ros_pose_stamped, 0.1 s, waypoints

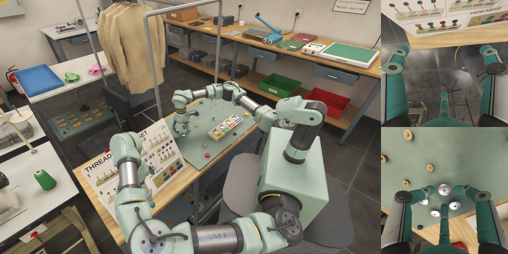R 569 -293 854, 0 0 -100, -9 100 0, 44, tips 0 -30 147, 26 15 147, -26 15 146. L 517 214 1006, 0 0 -100, 0 -100 0, 142, tips 0 82 147, 71 -41 147, -71 -41 147. Base. Camera 181 517 1664, 29 -70 -66, -93 -36 -3
right_pose: {position: {x: 0.5694, y: -0.2927, z: 0.8542}, orientation: {x: 0.045, y: -0.999, z: 0.001, w: 0.001}}
right_gripper: {position: 0.0436}
right_thumb: {thumb_x: 0.0000, thumb_y: -0.0301, thumb_z: 0.1468}
right_index: {index_x: 0.0259, index_y: 0.0147, index_z: 0.1466}
right_middle: {middle_x: -0.0256, middle_y: 0.0149, middle_z: 0.1465}
left_pose: {position: {x: 0.5165, y: 0.2142, z: 1.0057}, orientation: {x: -1.000, y: 0.000, z: 0.001, w: 0.000}}
left_gripper: {position: 0.1421}
left_thumb: {thumb_x: 0.0000, thumb_y: 0.0820, thumb_z: 0.1466}
left_index: {index_x: 0.0711, index_y: -0.0410, index_z: 0.1465}
left_middle: {middle_x: -0.0711, middle_y: -0.0410, middle_z: 0.1465}
base: {forward: 0.0000, left: 0.0000, turn_left: 0.000}

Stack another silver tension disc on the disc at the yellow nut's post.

right_pose: {position: {x: 0.5705, y: -0.2921, z: 0.8492}, orientation: {x: 0.046, y: -0.999, z: 0.002, w: 0.000}}
right_gripper: {position: 0.0430}
right_thumb: {thumb_x: 0.0000, thumb_y: -0.0303, thumb_z: 0.1467}
right_index: {index_x: 0.0263, index_y: 0.0152, index_z: 0.1466}
right_middle: {middle_x: -0.0254, middle_y: 0.0148, middle_z: 0.1464}
left_pose: {position: {x: 0.5169, y: 0.2139, z: 1.0055}, orientation: {x: -1.000, y: 0.000, z: 0.000, w: 0.000}}
base: {forward: -0.0002, left: 0.0001, turn_left: 0.000}
